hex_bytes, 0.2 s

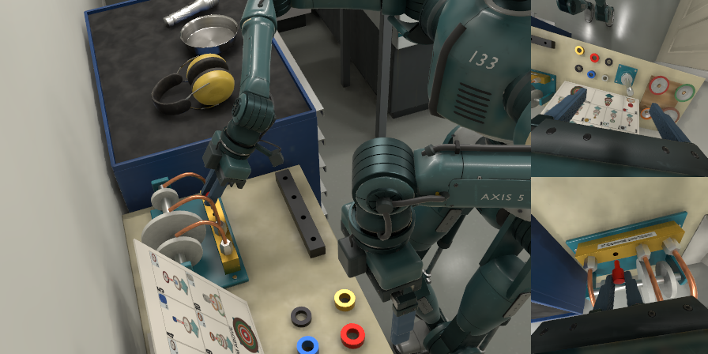R -198 890 827, -51 84 -16, 29 0 -96, 18. L 74 658 429, 0 100 0, 33 0 -94, 110. Base. Camera 997, -7 71 70, 100 10 0

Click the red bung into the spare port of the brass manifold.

8537FE87E800800800FF3800800800800800800000800800800
